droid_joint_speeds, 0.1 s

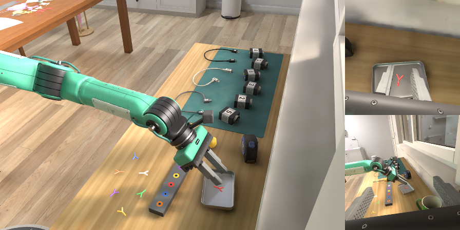R joints -26 43 57 117 -60 61 -51, 428 -524 274, 81 58 -7, 58 -81 5, 110. L joints 66 -16 -68 45 -135 48 11, 743 -290 60, 48 -52 -70, -74 -67 -1, 31. Torso joints 590. Camera 460 -724 647, 28 74 -61, 92 -39 -5

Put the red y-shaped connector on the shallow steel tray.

[0.00, 0.00, 0.00, 0.00, 0.00, 0.00, 0.00, 0.00, 0.06, 0.39, 0.02, 0.88, -0.08, 0.47, 0.38, 0.72, 0.000]
